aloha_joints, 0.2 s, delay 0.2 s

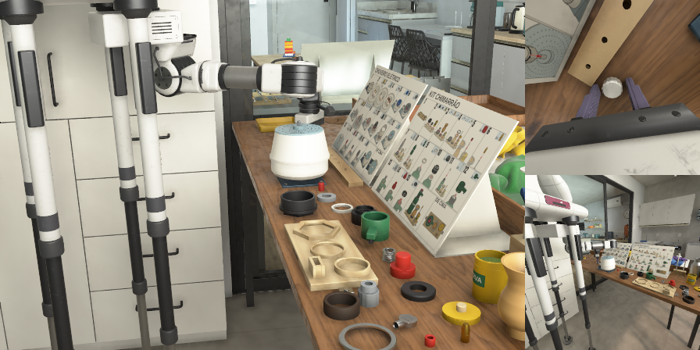R joints 54 91 -99 116 -93 82 -60, 677 26 14, 1 0 -100, -85 -53 0, 47. Torso joints 610. Base. Camera -273 -1662 527, 40 87 -29, 90 -43 -3
[0.949, 1.585, -1.724, 2.031, -1.631, 1.425, -1.044, 0.42, 0.610, 0.000, 0.000, 0.000]

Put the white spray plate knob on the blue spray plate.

[0.949, 1.585, -1.724, 2.030, -1.631, 1.425, -1.044, 0.20, 0.610, 0.000, 0.000, 0.000]
